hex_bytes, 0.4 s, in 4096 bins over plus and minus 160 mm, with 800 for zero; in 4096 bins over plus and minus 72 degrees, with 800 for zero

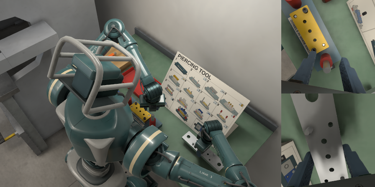R 265 1106 495, 0 100 0, -75 0 -66, 52. L 29 1008 670, -1 97 25, 100 0 4, 43. Base. Camera 1160, -2 80 60, 100 2 0

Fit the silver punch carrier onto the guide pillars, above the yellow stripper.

4B08BF4D97FA8007F79E8C6870D8B67FB7BD7FBC89800800800
